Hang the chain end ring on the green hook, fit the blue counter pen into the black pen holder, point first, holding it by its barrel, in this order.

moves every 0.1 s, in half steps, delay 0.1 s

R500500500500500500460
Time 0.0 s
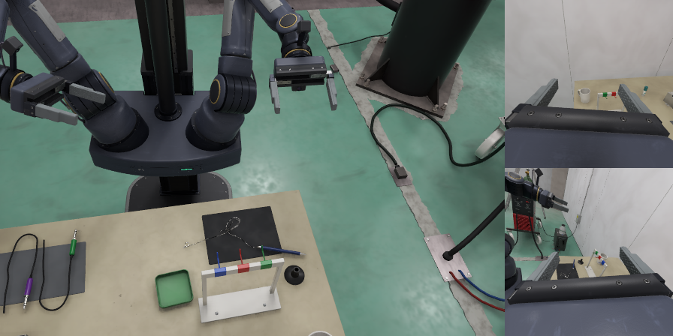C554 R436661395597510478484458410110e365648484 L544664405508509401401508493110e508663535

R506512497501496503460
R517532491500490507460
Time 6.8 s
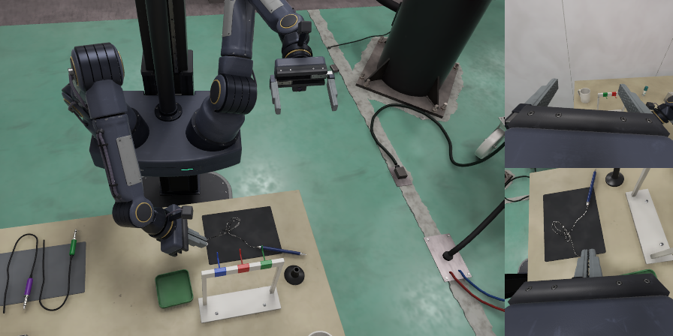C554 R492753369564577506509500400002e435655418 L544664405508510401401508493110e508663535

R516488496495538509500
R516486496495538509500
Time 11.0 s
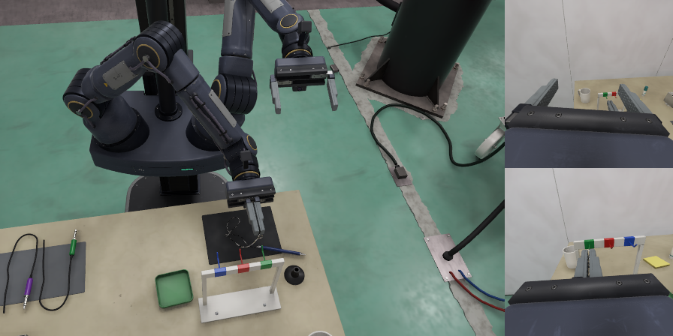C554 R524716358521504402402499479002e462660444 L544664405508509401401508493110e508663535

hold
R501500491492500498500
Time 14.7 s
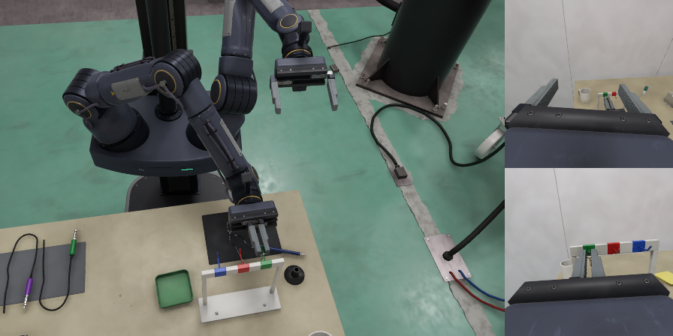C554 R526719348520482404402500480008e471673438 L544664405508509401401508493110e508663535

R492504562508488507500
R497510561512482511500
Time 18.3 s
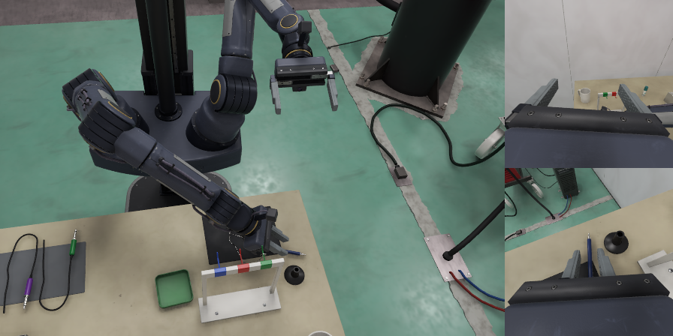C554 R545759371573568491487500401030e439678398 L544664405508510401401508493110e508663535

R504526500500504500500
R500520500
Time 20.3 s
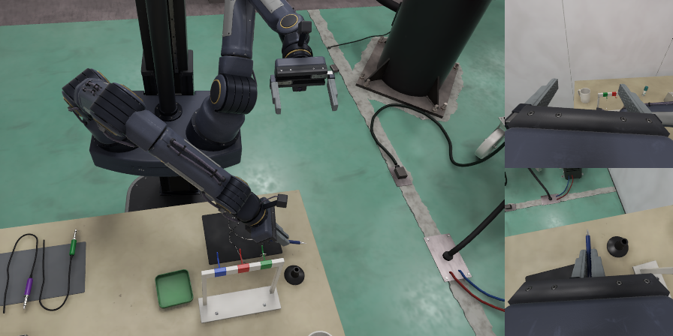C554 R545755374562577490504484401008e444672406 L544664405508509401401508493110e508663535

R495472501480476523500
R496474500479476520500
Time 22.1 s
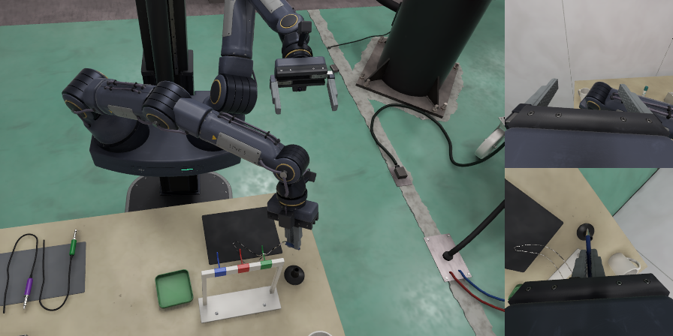C554 R547739362514591460587469461008e468682420 L544664405508510401401508493110e508663535

R504498486479478520500
R505500487478478522500
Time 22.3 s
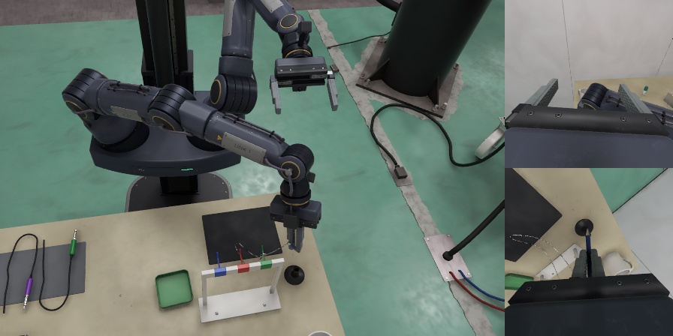C554 R548739360511589455592474471008e471686422 L544664405508510401401508493110e508663535

R507502488478476522500
R506504490480476523500
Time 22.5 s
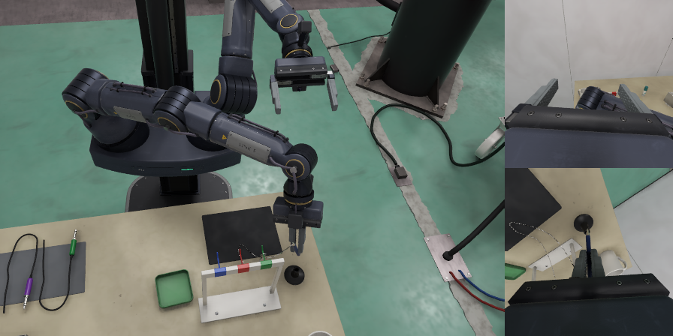C554 R549739359508586449596480480008e473689423 L544664405508510401401508493110e508663535

R506502490481478521500
R507502488482478520500
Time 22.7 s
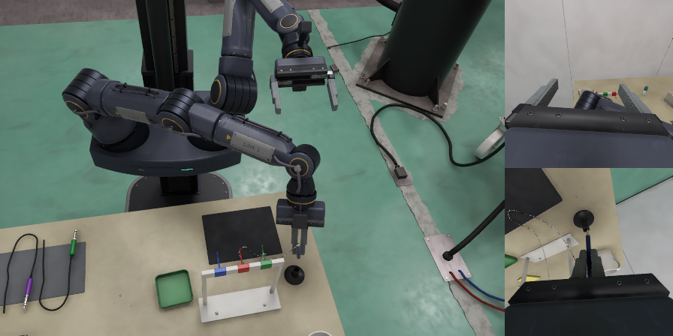C554 R550739358505582443599487490008e475692425 L544664405508510401401508493110e508663535

R508502491480478519500
R504502493485484514500
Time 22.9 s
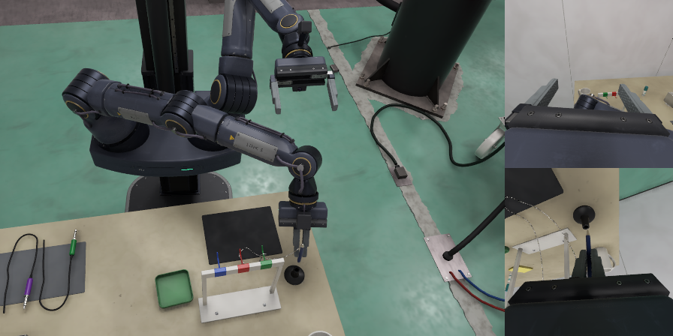C554 R551740356504579438600494499008e477694426 L544664405508510401401508493110e508663535

R502500497490488510500
R499498497
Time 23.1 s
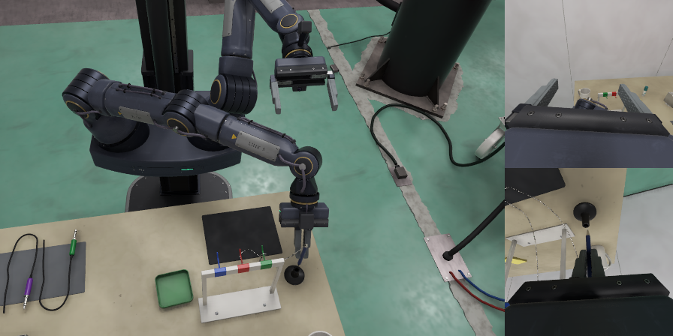C554 R551740356504575435600499505008e478695427 L544664405508509401401508493110e508663535

hold
hold
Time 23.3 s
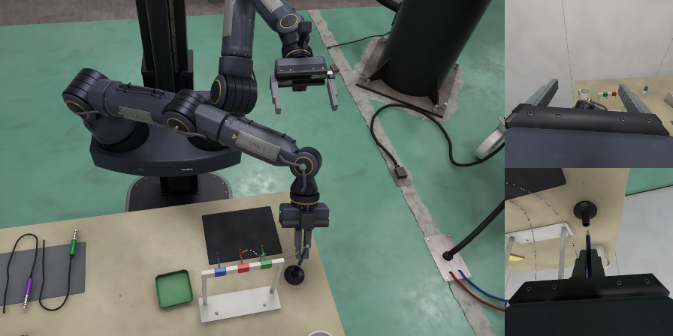C554 R552740355504575434600500506008e478695427 L544664405508510401401508493110e508663535

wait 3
R497500501
hold
hold
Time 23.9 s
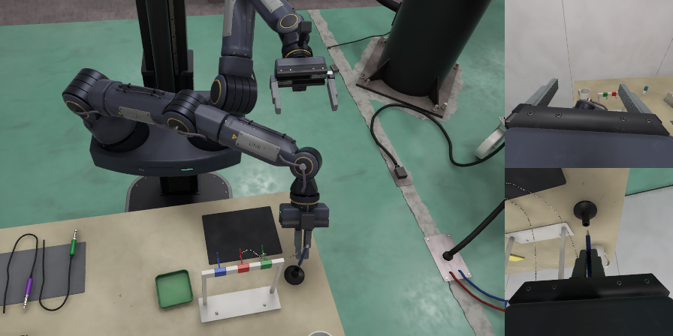C554 R552740355504575434600500506008e478695427 L544664405508509401401508493110e508663535

hold
R495510501497500501500
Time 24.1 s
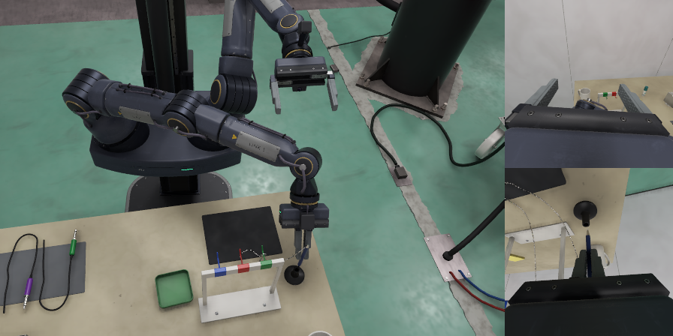C554 R552740355504575434600500506008e478695427 L544664405508509401401508493110e508663535

R493522500496500500500
R494528499
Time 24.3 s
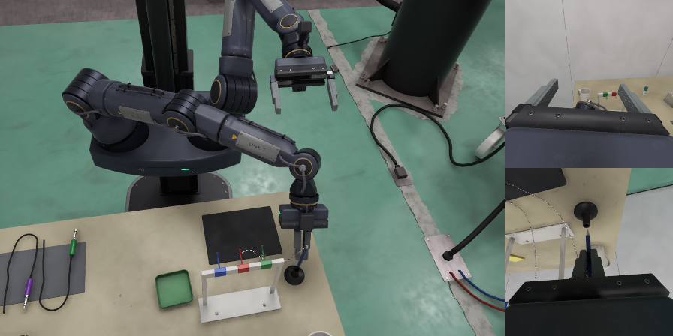C554 R551742355504574433600501506008e478695427 L544664405508510401401508493110e508663535

R497524501
R497526501499500502500
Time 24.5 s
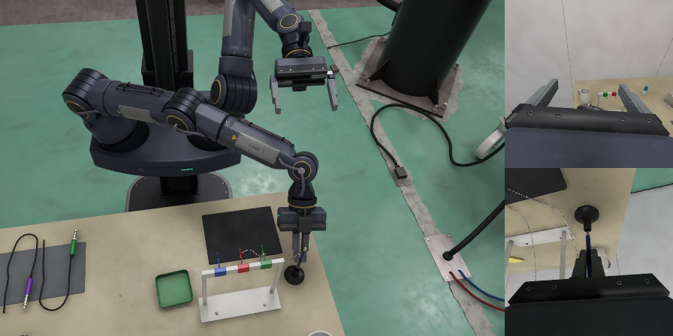C554 R551745355504573432600500506008e477693428 L544664405508509401401508493110e508663535

R497524501
R497522501
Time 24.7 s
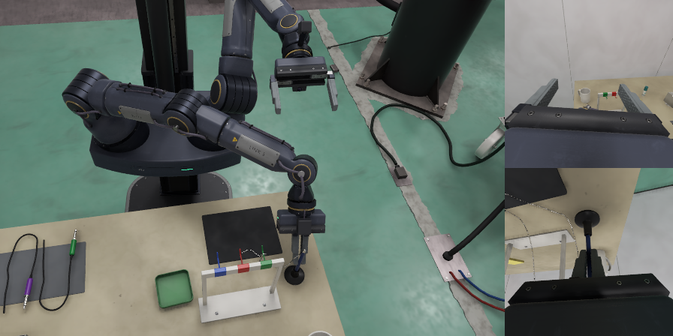C554 R551748355504573432600501506008e478695428 L544664405508510401401508493110e508663535

R497520501
R497512501
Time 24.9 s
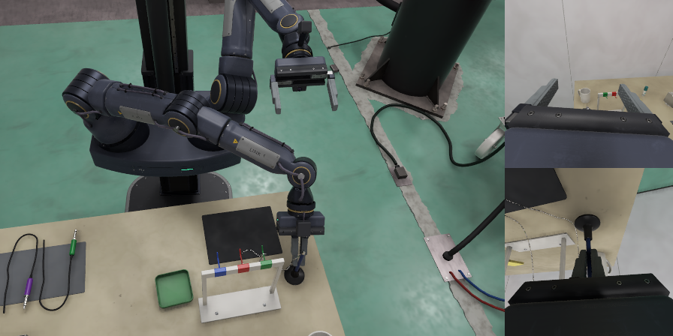C554 R551750355504573432600501506008e478696428 L544664405508509401401508493110e508663535

hold
hold
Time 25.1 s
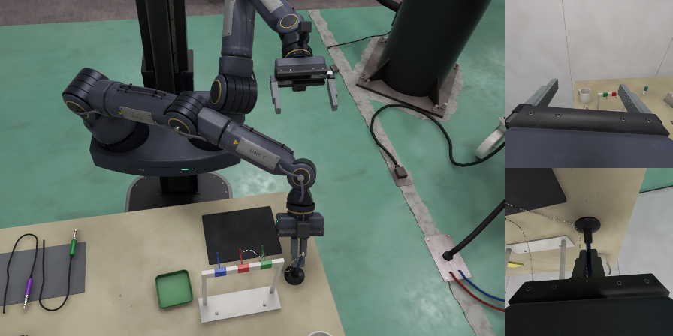C554 R551751355504573432600501506008e478696427 L544664405508509401401508493110e508663535

hold
R497500501500500500520
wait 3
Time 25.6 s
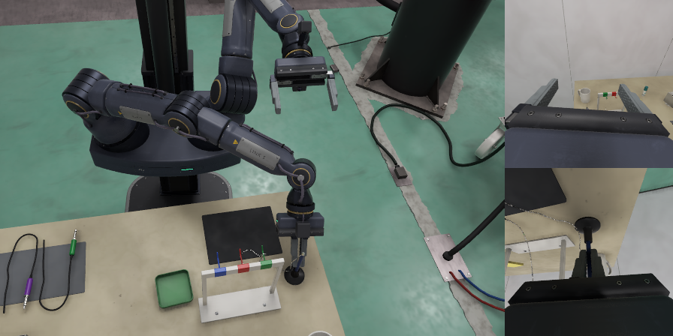C554 R551751355504573432600501506008e478696428 L544664405508509401401508493110e508663535

R497500501
hold
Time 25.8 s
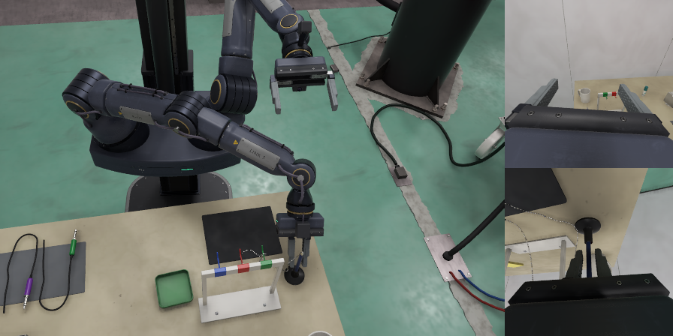C554 R551751355504573432600501506027e478696427 L544664405508510401401508493110e508663535

R498494508
R497488526
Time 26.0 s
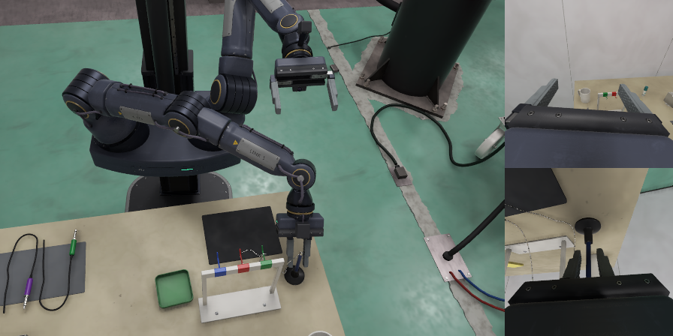C554 R551752355504573432600501506028e478696427 L544664405508510401401508493110e508663535

R496478546500500500532
R494464566
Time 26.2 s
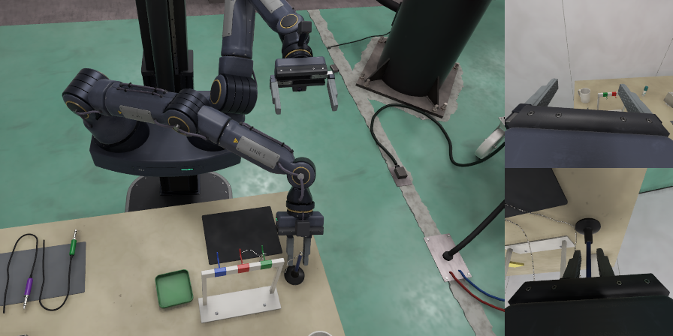C554 R551751357504573432600501506028e478694429 L544664405508510401401508493110e508663535

R493452577
R494444575
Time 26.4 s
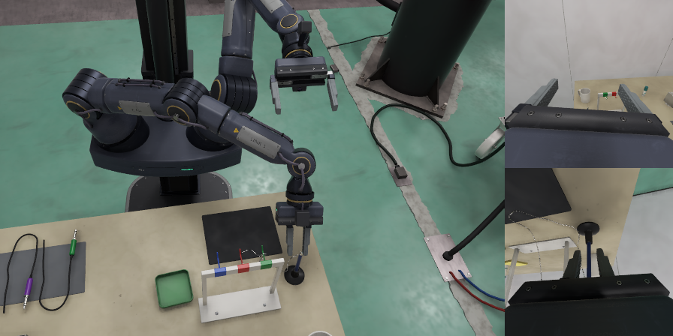C554 R550747363504573432600501506028e477687433 L544664405508509401401508493110e508663535

R494444566
R495456548
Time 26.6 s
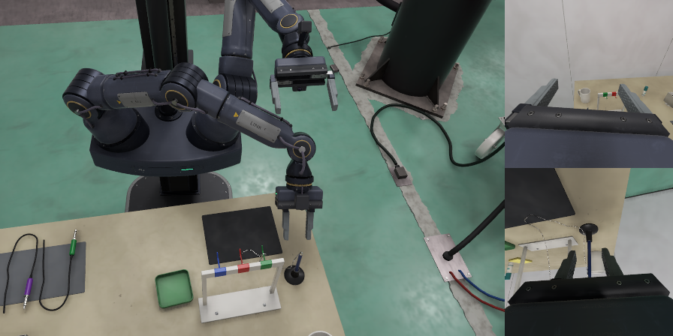C554 R550742371504573432600501507053e476680437 L544664405508509401401508493110e508663535

R496472530e490482510
R496488514
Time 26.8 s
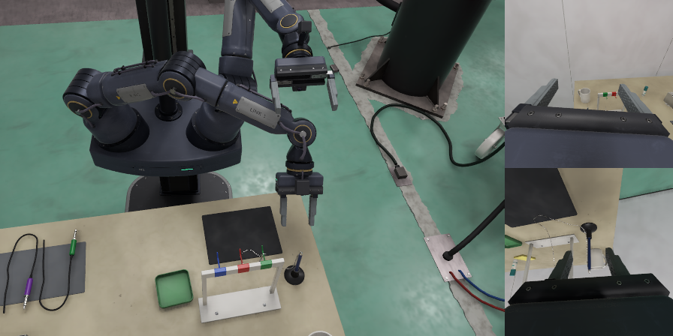C554 R550737377504573432600501507060e475676441 L544664405508509401401508493110e508663535

hold
hold
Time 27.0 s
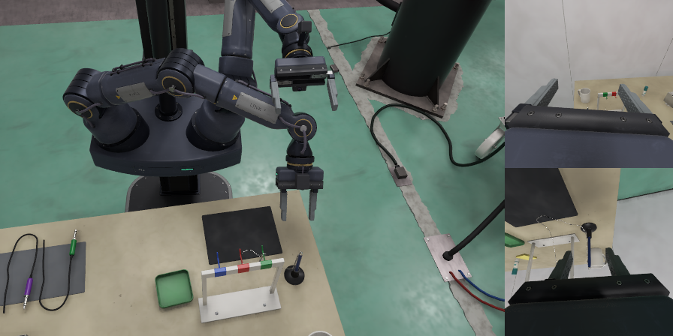C554 R549735379504573432600501506060e474675441 L544664405508509401401508493110e508663535

hold
R497498501
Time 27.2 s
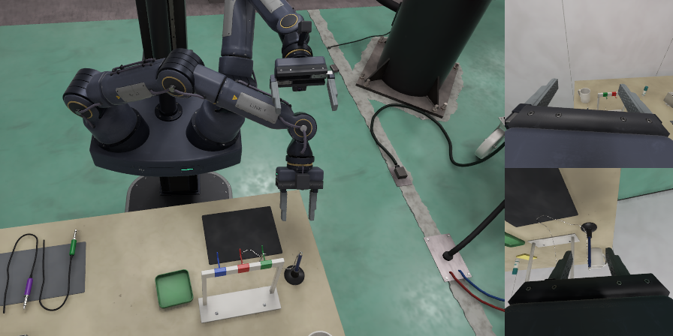C554 R549735379503573432600501506060e474675441 L544664405508509401401508493110e508663535

hold
hold
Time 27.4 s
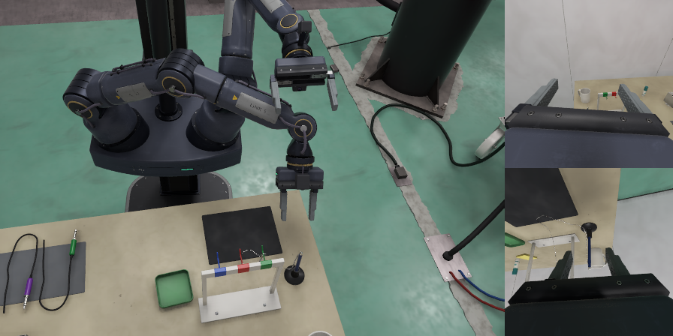C554 R549735379503573432600501506060e474675441 L544664405508509401401508493110e508663535

hold
hold
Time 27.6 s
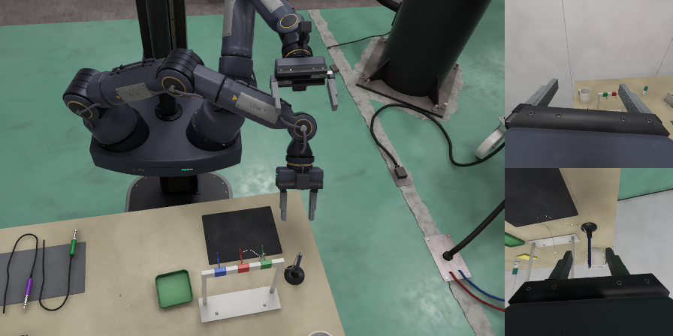C554 R549735379503573432600501506060e474675441 L544664405508509401401508493110e508663535

hold
hold
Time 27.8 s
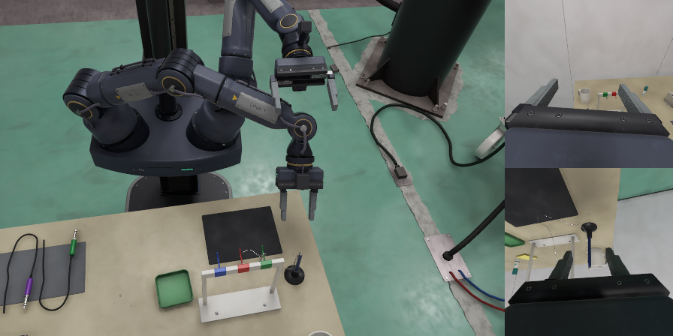C554 R549735379503573432600501506060e474675441 L544664405508509401401508493110e508663535

hold
hold
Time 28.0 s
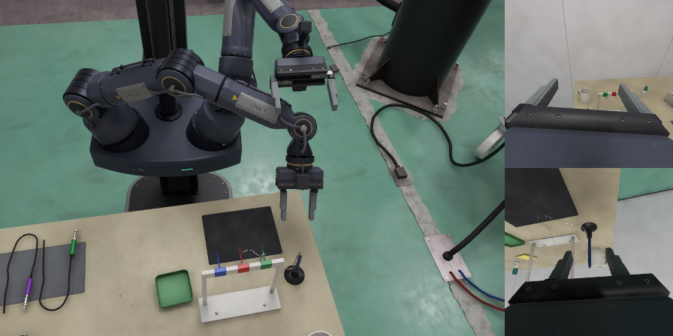C554 R549735379503573432600501506060e474675441 L544664405508509401401508493110e508663535

done
